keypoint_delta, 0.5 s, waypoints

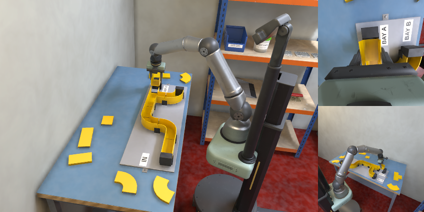R 8 874 1549, 4 98 21, 99 0 -17, 53. Base. Camera 980, 2 58 82, 100 -3 0

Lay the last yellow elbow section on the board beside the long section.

R499532500509499499494499501 B500500500
